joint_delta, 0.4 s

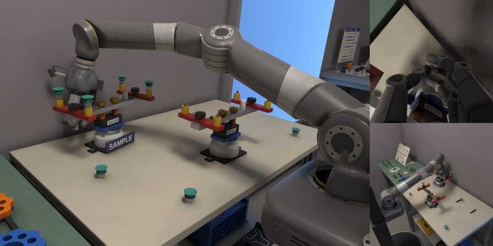R joints 9 69 65 46 -80 92 49, 814 206 76, 12 19 -98, 70 -71 -5, 11, tips 0 -12 173, 30 -2 173, 0 23 180, -30 -2 173. Torso joints 681. Base. Camera -74 634 428, 64 -68 -34, -71 -70 6

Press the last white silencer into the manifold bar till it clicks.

R501475495493510528481489t500513495i500499500m500474490r500499500 B500500500
